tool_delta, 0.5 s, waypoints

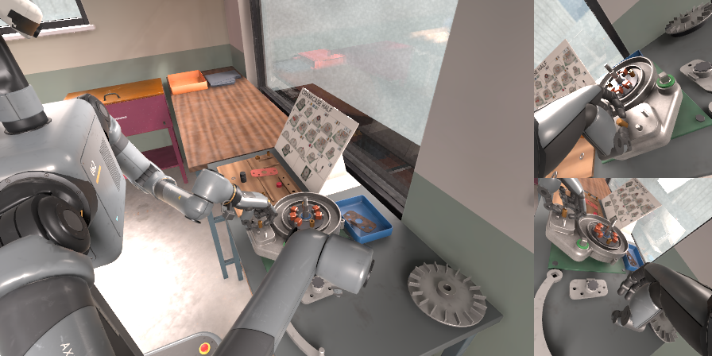R 118 569 389, 1 100 -1, 36 1 93, 30, tips 17 24 123, 26 70 125, 6 70 124, -13 41 66. L -66 614 625, 6 100 0, -87 6 -49, 6, tips 17 -30 107, 25 -61 109, 6 -43 71, -13 -41 63. Base. Camera 702, -5 58 82, 100 8 0

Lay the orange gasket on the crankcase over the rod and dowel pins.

R500500500500500500501t500500500i500500500m500500500r500500500 L500499493500500500499t500499500i500500500m500500503r500500503 B500500500
